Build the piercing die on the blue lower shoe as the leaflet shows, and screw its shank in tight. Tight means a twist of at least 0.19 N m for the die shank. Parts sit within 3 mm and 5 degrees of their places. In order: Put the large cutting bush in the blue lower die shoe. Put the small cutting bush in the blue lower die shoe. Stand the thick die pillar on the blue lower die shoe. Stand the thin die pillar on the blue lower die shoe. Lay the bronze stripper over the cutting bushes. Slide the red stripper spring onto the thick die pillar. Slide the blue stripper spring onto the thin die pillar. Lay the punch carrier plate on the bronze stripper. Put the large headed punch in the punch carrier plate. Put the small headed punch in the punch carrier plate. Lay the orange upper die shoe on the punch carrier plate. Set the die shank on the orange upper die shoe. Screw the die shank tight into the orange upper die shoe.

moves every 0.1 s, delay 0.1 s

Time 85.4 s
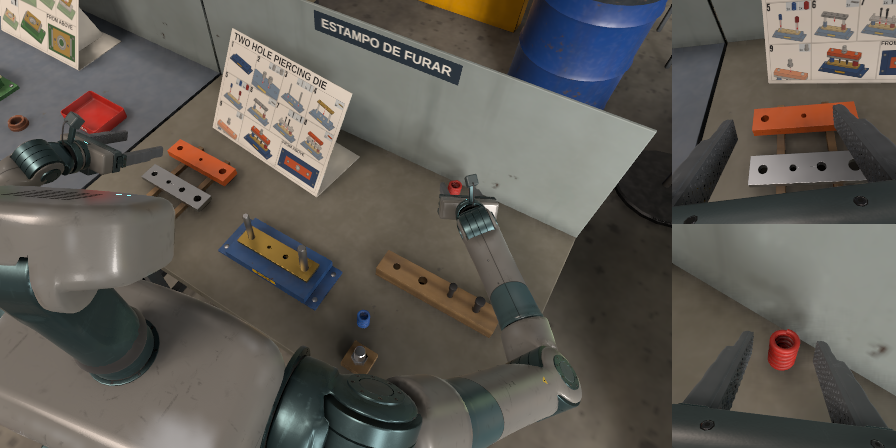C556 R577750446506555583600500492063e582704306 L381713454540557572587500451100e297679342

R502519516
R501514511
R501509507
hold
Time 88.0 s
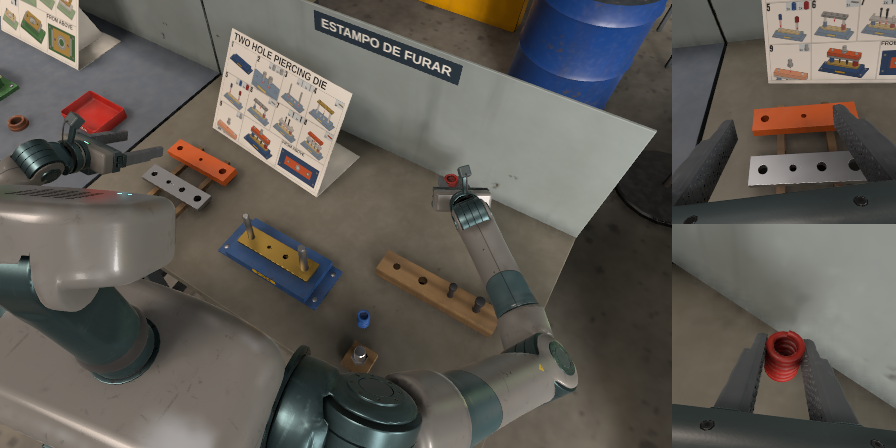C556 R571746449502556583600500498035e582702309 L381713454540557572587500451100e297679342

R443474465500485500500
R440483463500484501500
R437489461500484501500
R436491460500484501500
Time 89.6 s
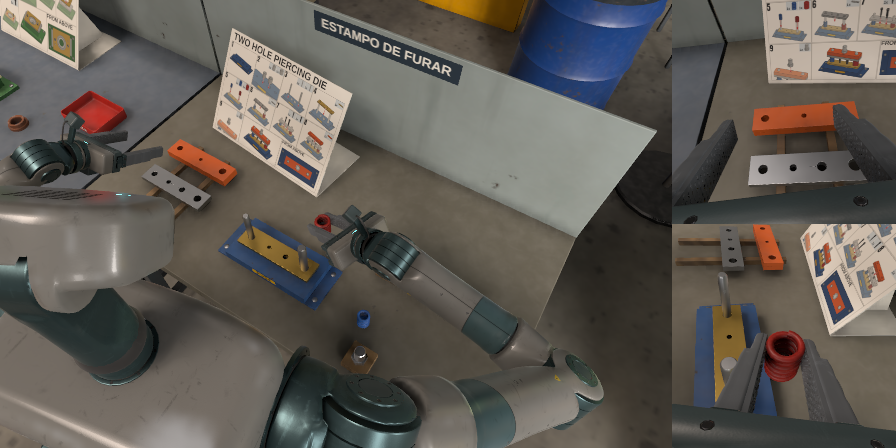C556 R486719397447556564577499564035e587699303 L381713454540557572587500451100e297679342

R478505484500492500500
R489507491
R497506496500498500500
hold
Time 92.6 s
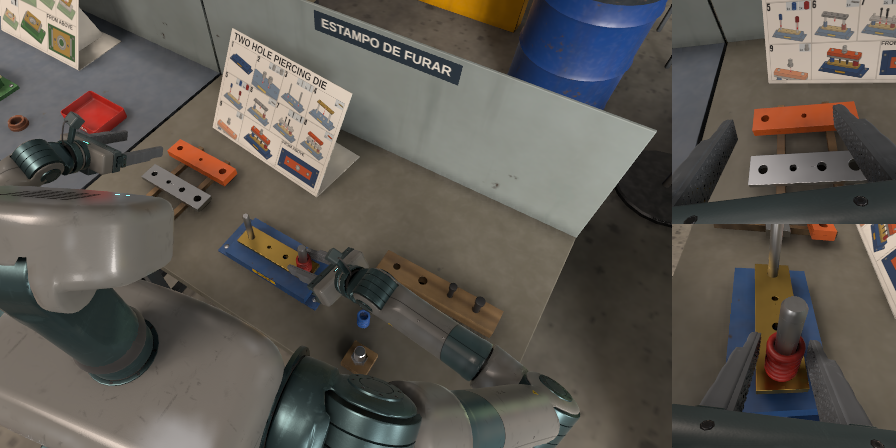C556 R476746390440556557569500573048e581709296 L381713454540557572587500451100e297679342

R503495496 L508497494500502500500
R508489492 L518495488500504500500
R515481486 L534491477500508501500
R523474483500501500500 L548488469499511501500e503497515
R535470486500504500500 L561487464499514501500e506497523
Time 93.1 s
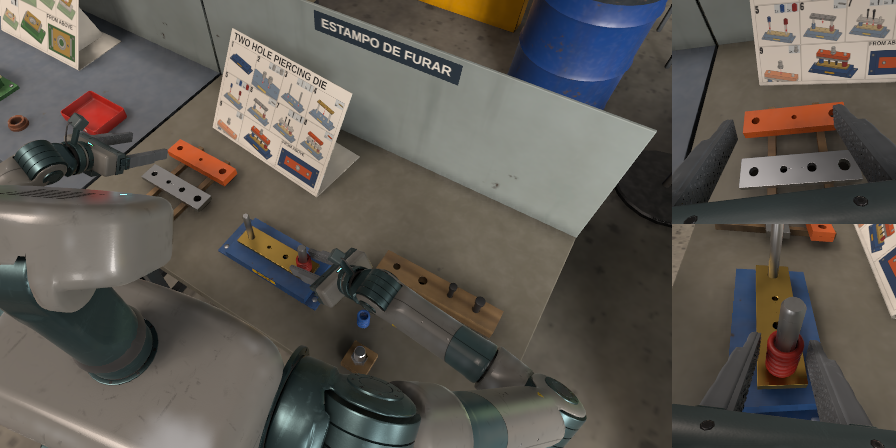C556 R478744388440556557569500573048e583707294 L386712451543557570585500448100e298679343

R546470492500507500513 L568489465499516500500e513507529
R558474501500511500500 L573492469499518500500e527530531
R567478509500514500527 L576495473499519500500
R573480514500516500500 L579497475499519500500
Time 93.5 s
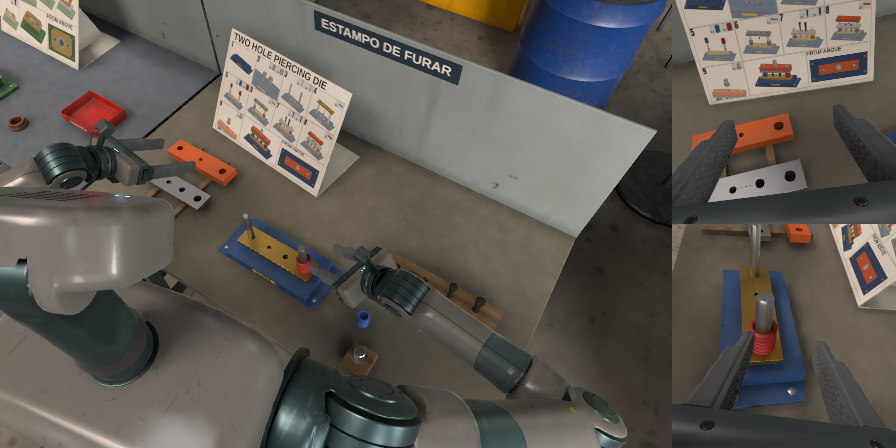C556 R493734385445557561574500567061e593697285 L409709439554558561575500433100e302683352

R576481516500517500512e521467474 L579498476499518500500
R577481517500518500500e519468477 L578498474499517500500
R577480517500518500500e516469479 L576498472500515500500
R576480516500518500500e512473481 L575498469500515500500
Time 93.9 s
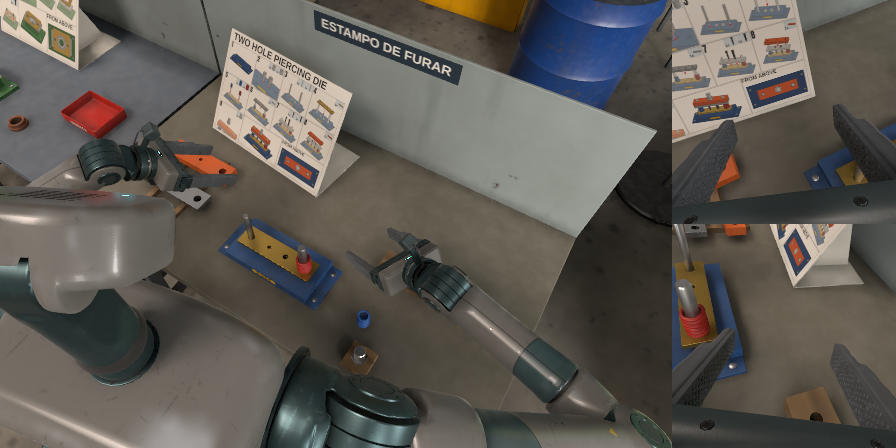C556 R520727390458557571586500551100e600685276 L436708431565559547559500419100e320697366

R577480515500518500500e510475483 L573499467500514500500
R576480515500518499500e509477486 L570499463499513501500
R576481515500518499500e508478490 L568499459499513501500
R572481515500517499500 L566498455500512500500
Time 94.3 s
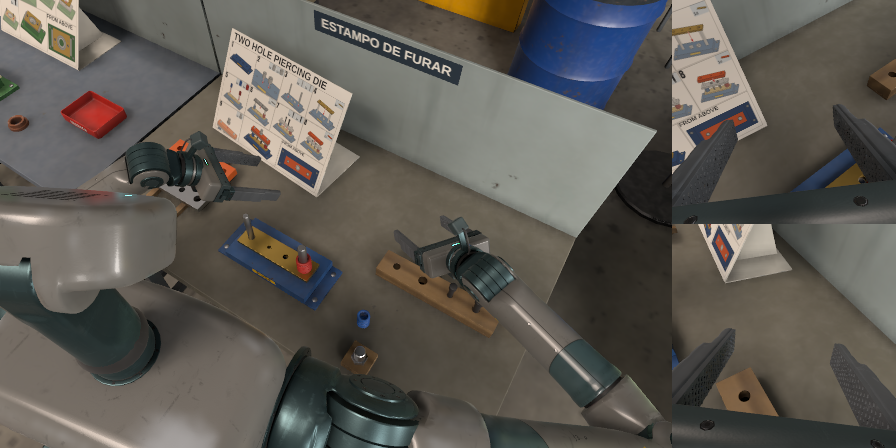C556 R547720396474557578595501531100e605676269 L463708420572560535544500410100e342708377

R566483513500516500500 L563500453500512500500
R552486510500513500500 L558504450500512500500
R536490507500509499500 L551510449499511500500
R519493504500505499500 L540521446499510500500
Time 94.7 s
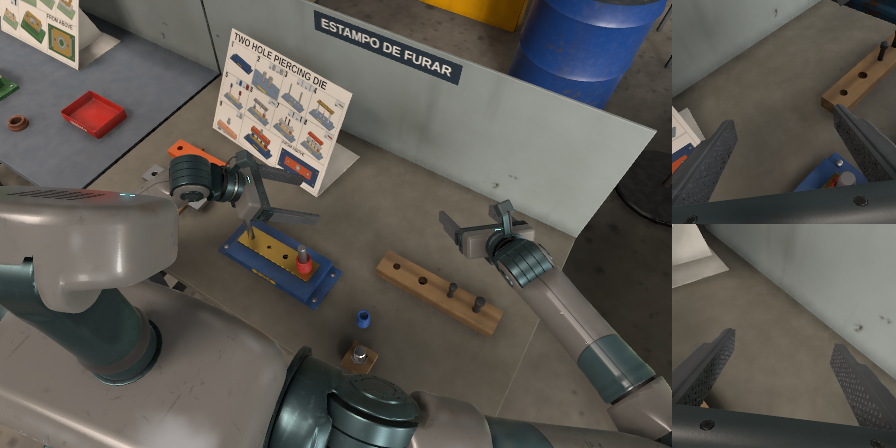C556 R571715401490558581599501512100e607670266 L486709404576560524530500405100e365716382

R507496501 L529532444500510500500
L520542442500510500500
L515547441500509500500
L513549440500509500500
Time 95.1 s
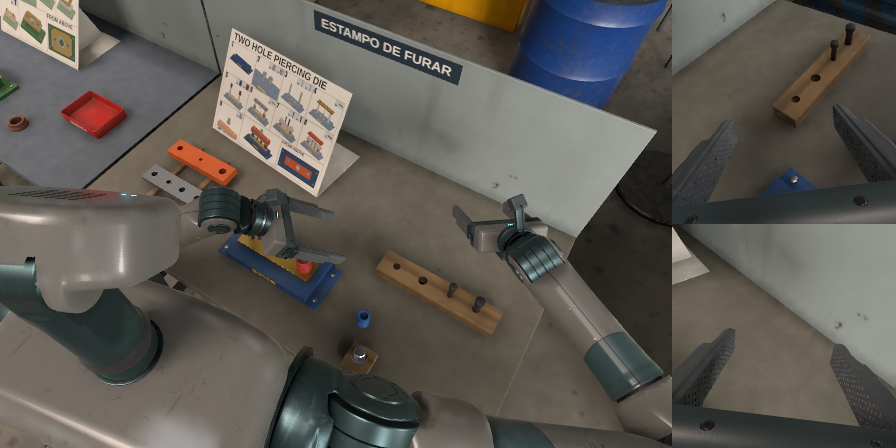C556 R576713402493558581600500508100e607669267 L499719385578561515518500402100e375724375

L513549442500509500500e497520463
L513547449499508500500e498516469
L512543458499507500500e500512475
L510534472500506500500
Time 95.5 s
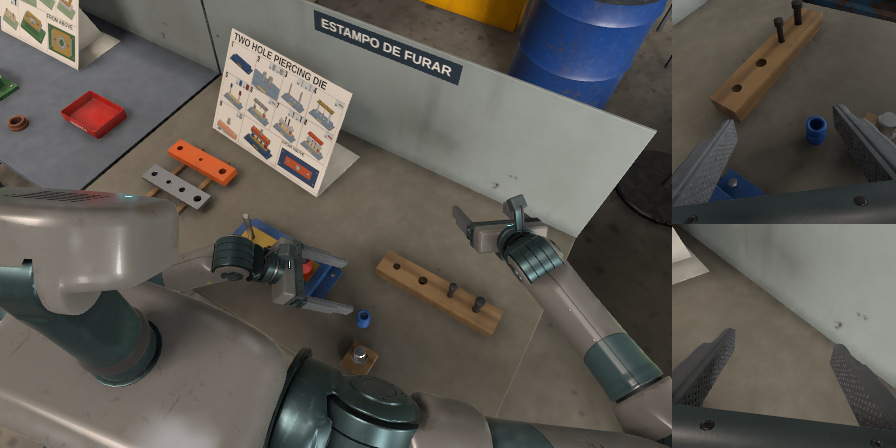C556 R576713402494558581600500508100e607669267 L504737365579561506508500400100e374732361

L507523484
L504512493500502500500
hold
hold
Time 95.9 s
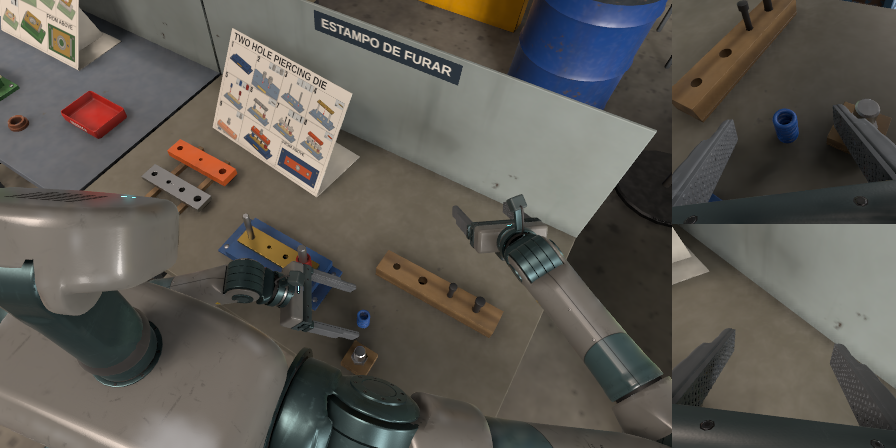C556 R576713402494558581600500508100e607669267 L507747357579561502503500400100e374735356

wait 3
R498498500 L498499500
R497498500
hold
hold
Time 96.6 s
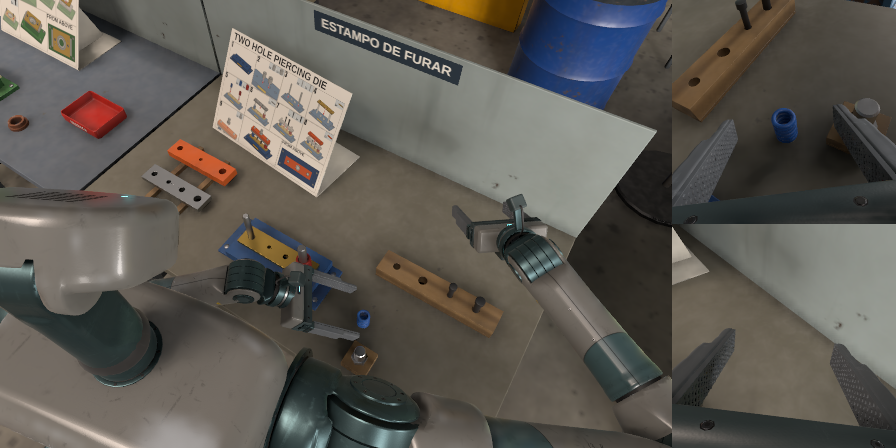C556 R576713402494558581600500508100e607669267 L507747357579561502502500400100e374735356

R498499499
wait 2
L502504500500500500484
L505509500500500500460
L511516500500500500460
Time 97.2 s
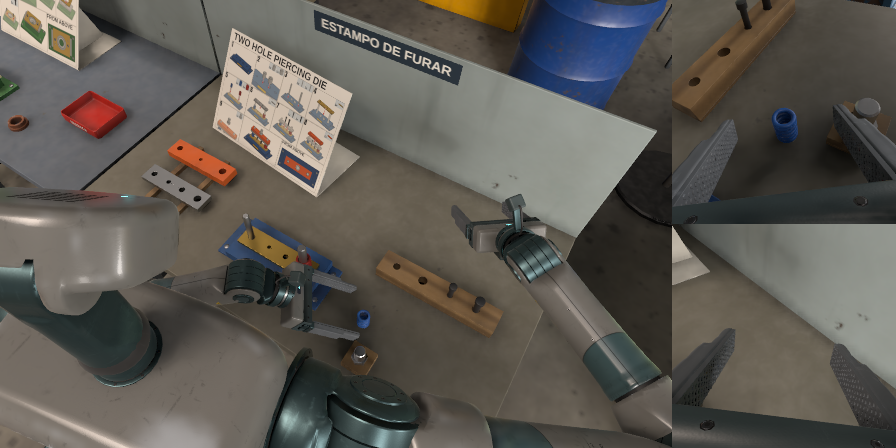C556 R576713402494558581600500508100e607670267 L508747357579561502502500400098e374735356

L515521500500500500485
L516522500
L514520500
L509514500
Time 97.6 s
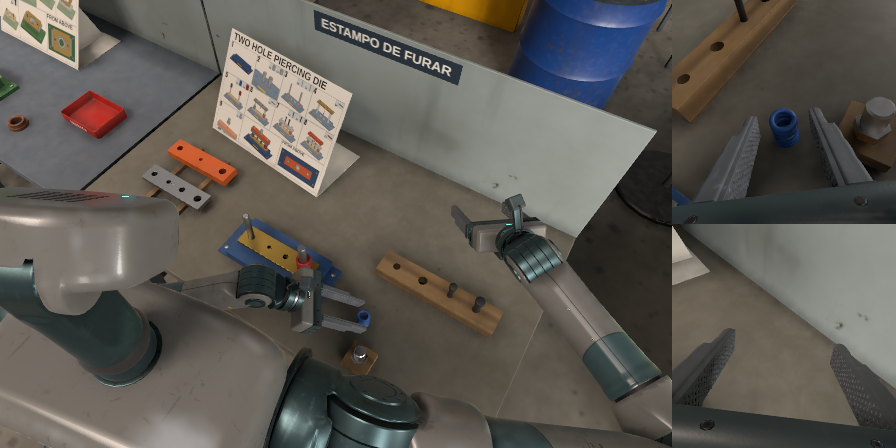C556 R576713402494558581600500508100e607670267 L513754358579562502502500400052e378736354

L506509499
hold
hold
hold
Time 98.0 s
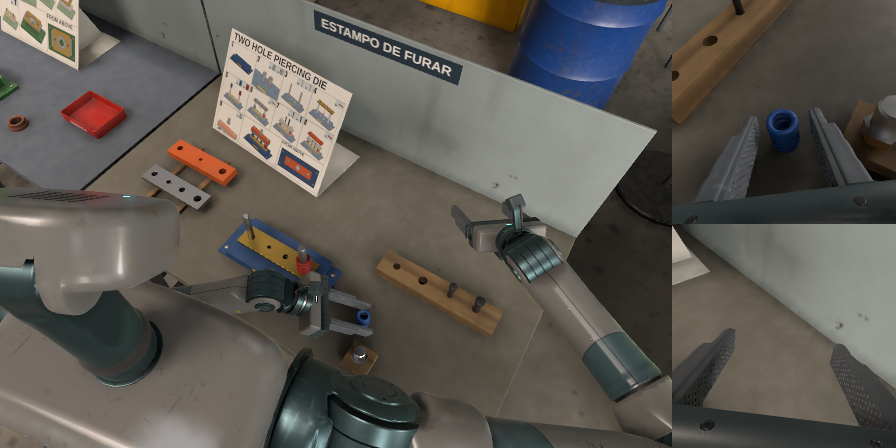C556 R576713402494558581600500508100e607670267 L516759358579561502502500400052e380737353

hold
L499499500500500500464
hold
hold
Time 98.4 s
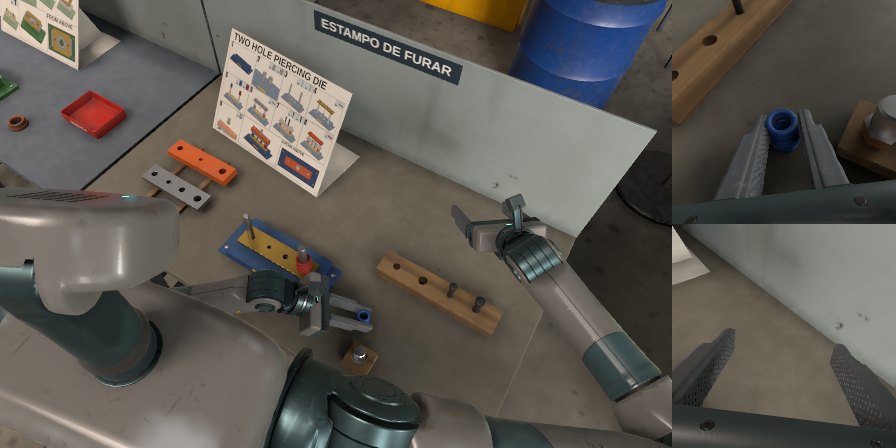C556 R576713402494558581600500508100e607670267 L516759358579562502502500400029e380737353

hold
L499497499
L499492499
L499483500
L499472500
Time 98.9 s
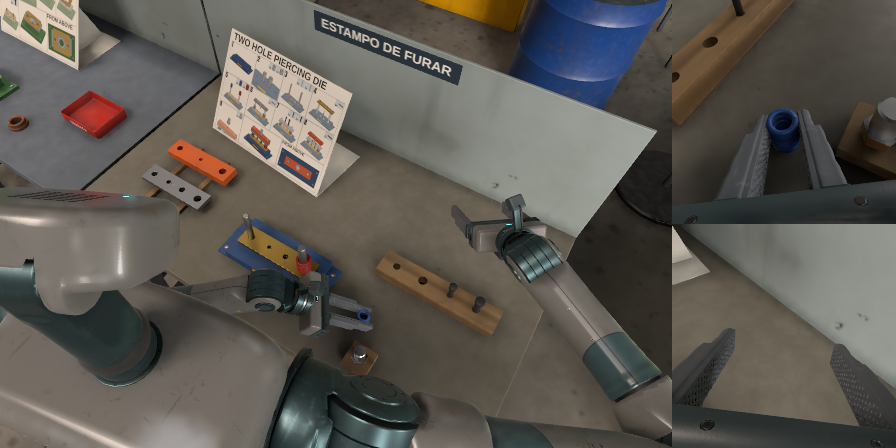C556 R576713402494558581600500508100e607670267 L516757358579562502502500400029e380737353

L499459500
L499449499e517493519
L498442500
L496440503
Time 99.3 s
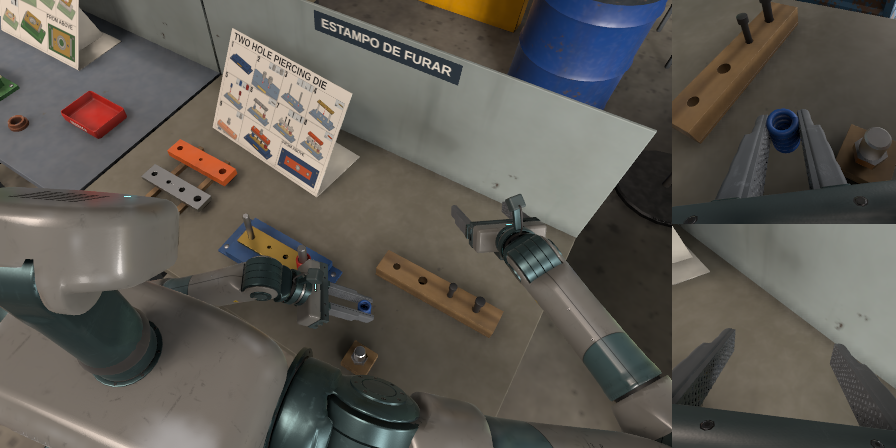C556 R576713402494558581600500508100e607670267 L516743358579562502503500400029e384736356

L491446510500499500500
L483456521500498500500
L474469533500497500500
L466479545500495499500
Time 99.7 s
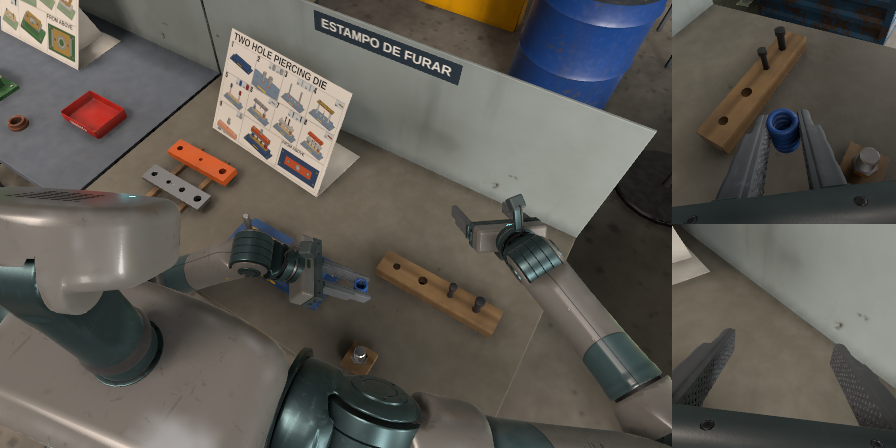C556 R576713402493558581600500508100e607669267 L512725363579562503504500400029e389732365

L460487552501494499500
L456491554501494499500
L454492552501494500500
L451492550500494500500
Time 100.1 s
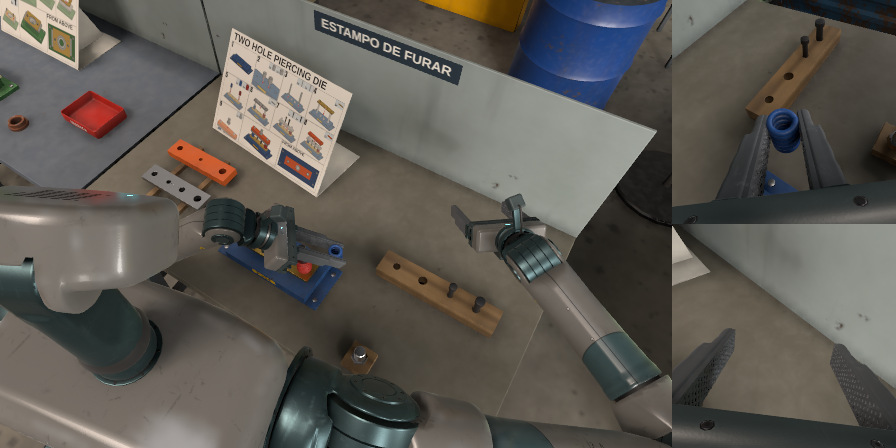C556 R576713402493558581600500508100e607669267 L498721381579561508511500401029e376726373

L449492547500494500500
L445492544500494500500e439471506
L442492540500494500500
L440492536500494500500
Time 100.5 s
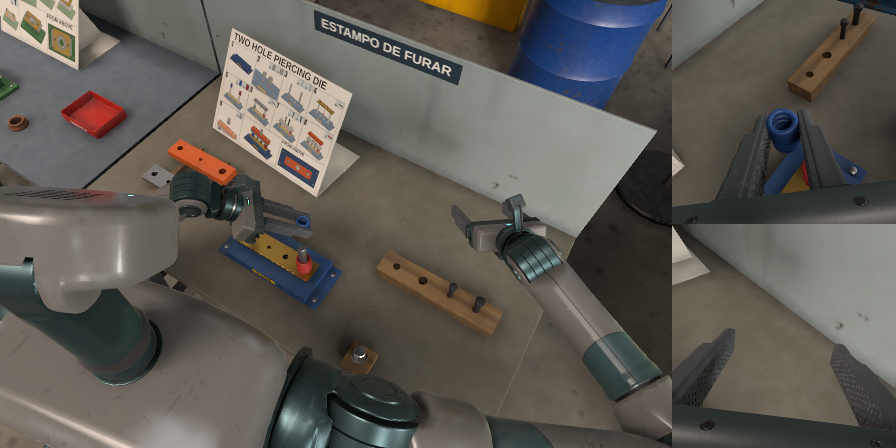C556 R576713402493558581600500508100e607669267 L480718397578561514518500402029e356717377

L439493530500494500500
L438494524501494500500
L444498517501494500500
L454503511500495500500
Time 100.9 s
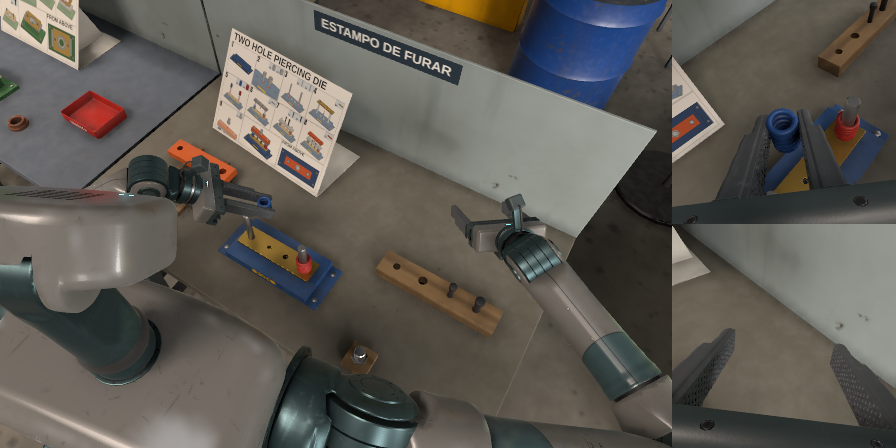C556 R576713402493558581600500508100e607669267 L459716408576561520525500403029e333705373

L469508506500496500500
L483511503
L493510500
hold
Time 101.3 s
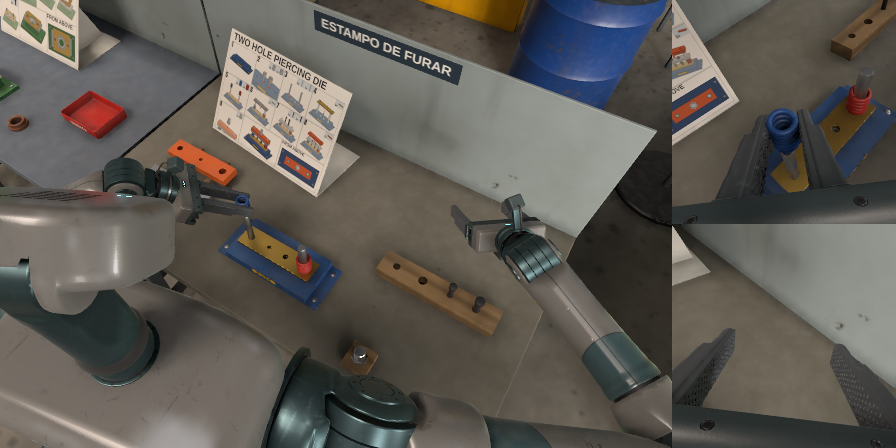C556 R575713402494558581600500508100e607669267 L448719410576561523529500404029e320698367

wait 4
L500499499
hold
hold
L500499499
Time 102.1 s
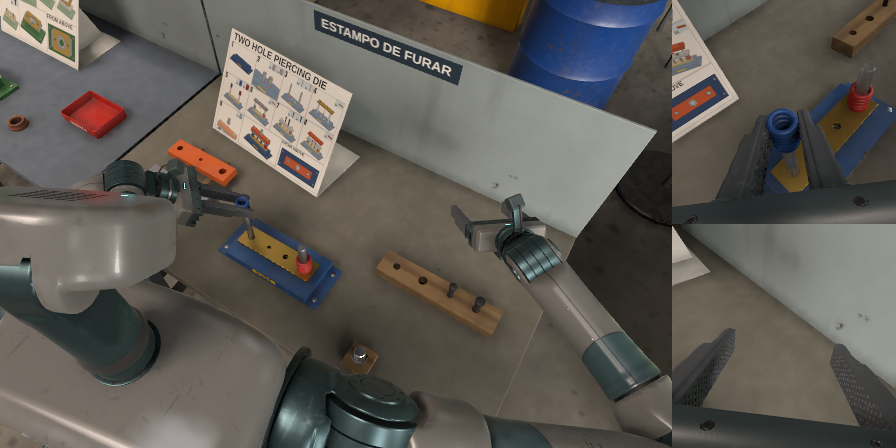C556 R576713402494558581600500508100e607669267 L448720410575561523529500404029e320698366

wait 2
L499502499
L498506499
L498509500
L498511500
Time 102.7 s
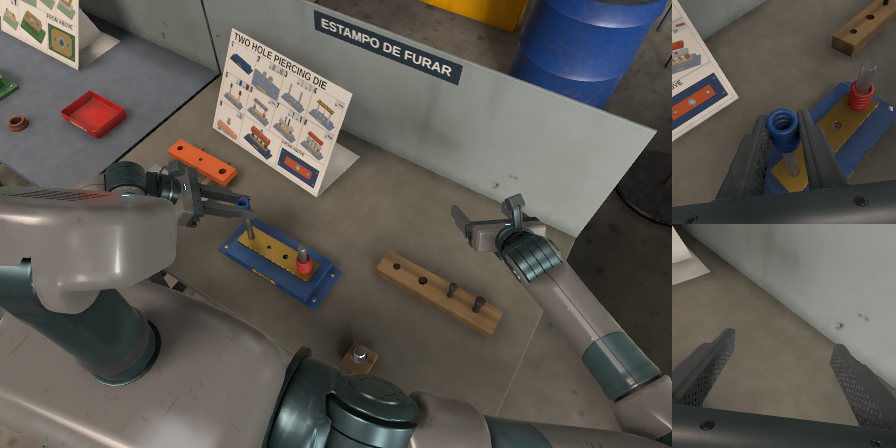C556 R576713402494558581600500508100e607669267 L448721410575561523529500404029e320698365

L499509499
L499507499
hold
L499501499
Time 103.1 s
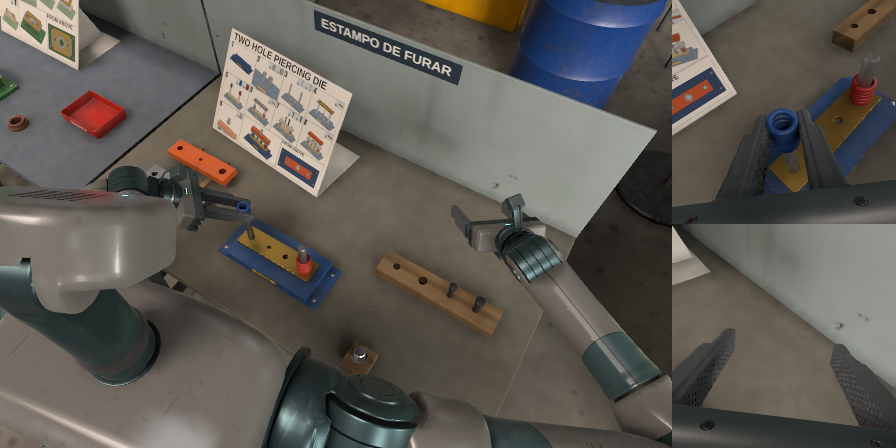C556 R576713402494558581600500508100e607669267 L448725411576561523529500404029e320699364

hold
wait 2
L500505499e500499501
L500511499e500501498
L499520499
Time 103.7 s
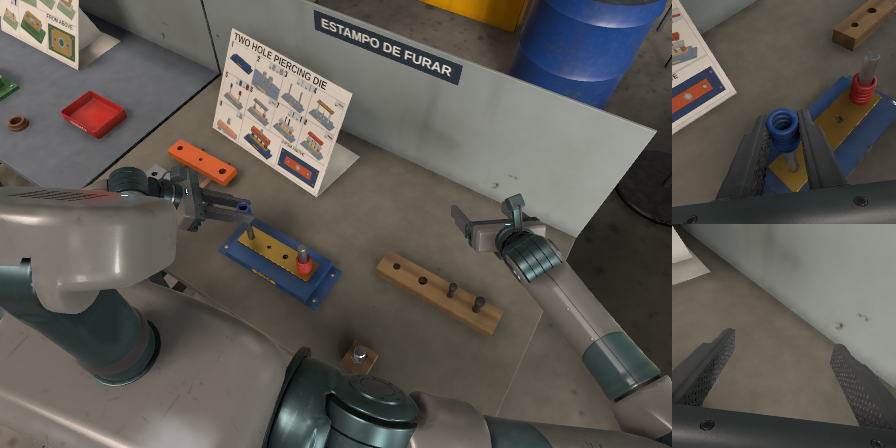C556 R576713402494558581600500508100e607669267 L448725410575561523529500404029e320699364

L499526499
L499531499
L500532499
L499531499
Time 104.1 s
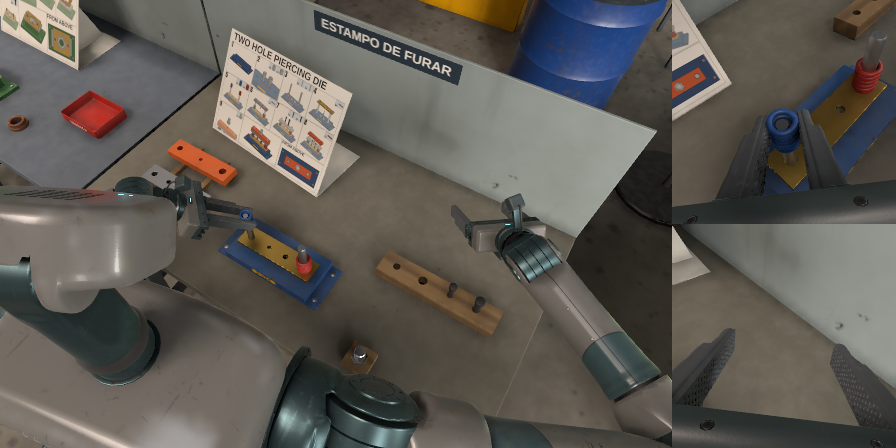C556 R576713402494558581600500508100e607669267 L448734411576561523529500404029e320702361

L499529499500500500500
L499521498
L499514499499500500513
L499506499
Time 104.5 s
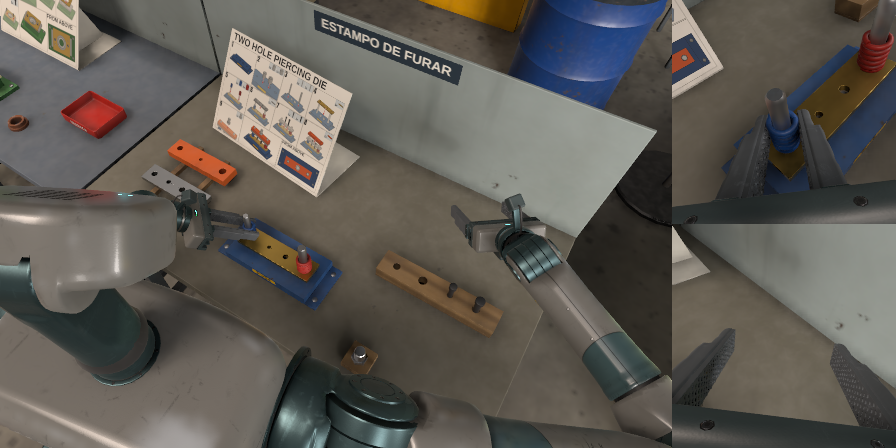C556 R576713402494558581600500508100e607669267 L448745410576561523529500404029e321705357

hold
hold
hold
hold
L496495498
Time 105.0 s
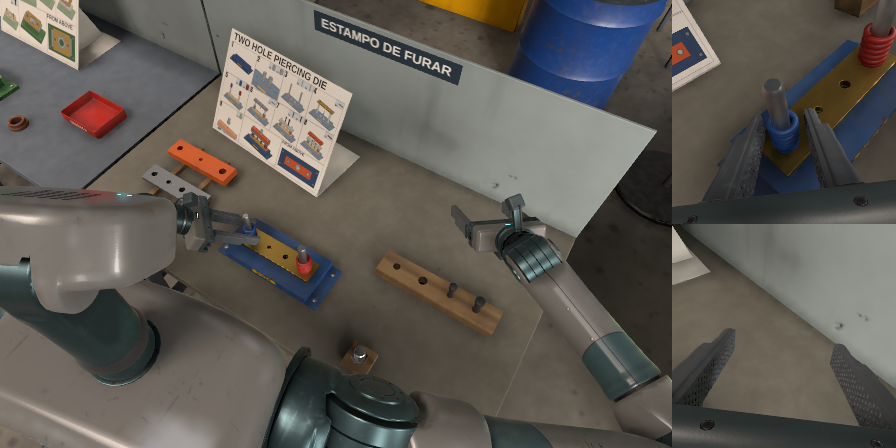C556 R576713402494558581600500508100e607669267 L448746410576562522529499404042e321706357

L491489497
L483480495
L476473495500501500500
L469466499500504503500
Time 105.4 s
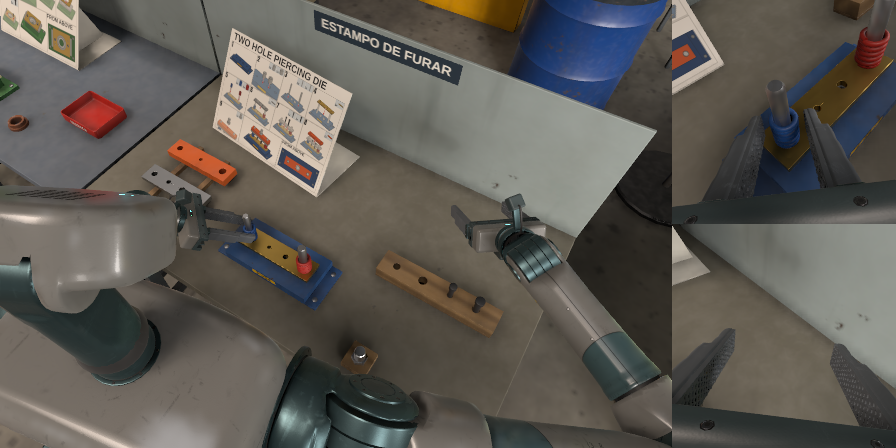C556 R576713402494558581600500508100e607669267 L445742409576562522529499404042e319703357

L465462506499507506513
L462462518498512510500
L459466527498516514540
L456474536498520517530
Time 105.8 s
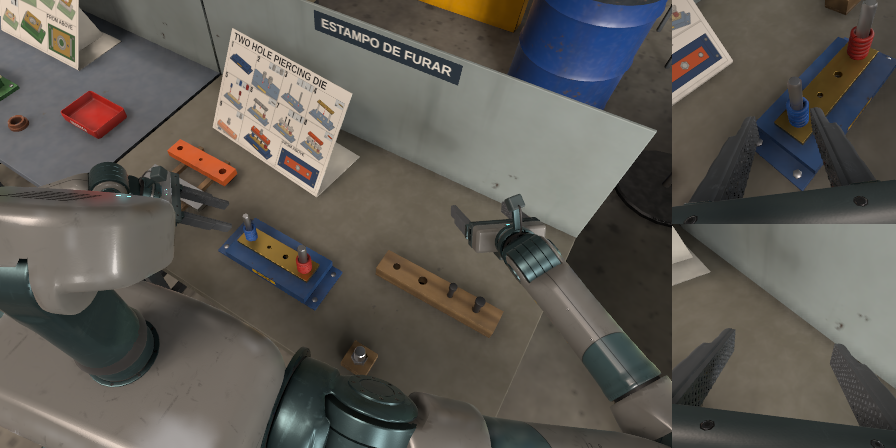C556 R575713402494558581600500508100e607669267 L432730413572568514519500402070e309685362

L453483540499522519518
L450492544500524521500
L448498546501525522500
L447502547503525522500
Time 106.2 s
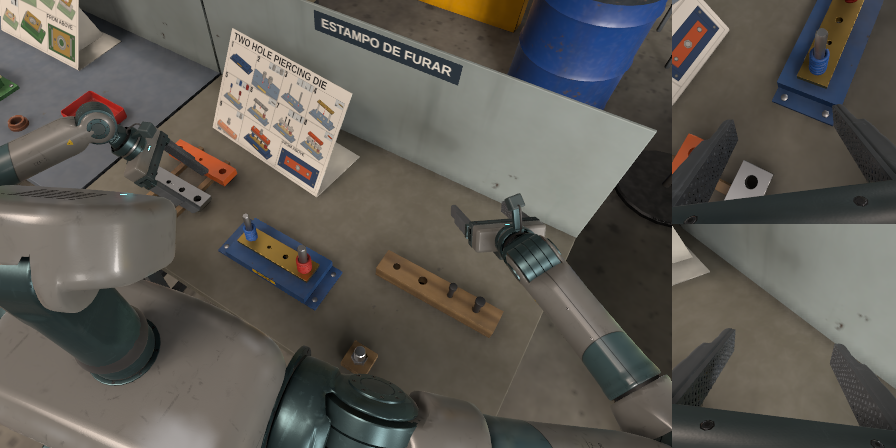C556 R576713402494558581600500508100e607669267 L415724428555583497492501400100e311674374

L447506548505524522500
L449514547506523521500
L452523545507522520500
L460531538508519518500
